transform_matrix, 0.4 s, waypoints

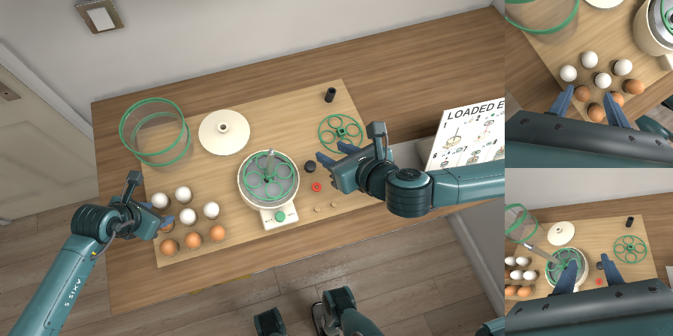R 497 -93 1101, 71 15 -69, 20 -98 0, 44. L 506 323 989, 23 -25 -94, -72 -70 1, 55. Base. Camera 293 134 1682, 35 -8 -93, -28 -96 -2
right matrix: 0.673 0.200 0.713 0.497 0.135 -0.980 0.147 -0.093 0.728 -0.003 -0.686 1.101; gripper: 0.044
left matrix: 0.657 -0.719 0.228 0.506 -0.675 -0.695 -0.247 0.323 0.336 0.008 -0.942 0.989; gripper: 0.055
base: 0.000 0.000 0.000

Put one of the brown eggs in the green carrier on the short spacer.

right matrix: 0.647 0.363 0.670 0.518 0.251 -0.932 0.263 -0.198 0.720 -0.002 -0.694 1.158
left matrix: 0.619 -0.769 0.160 0.502 -0.741 -0.639 -0.206 0.339 0.260 0.009 -0.966 0.952
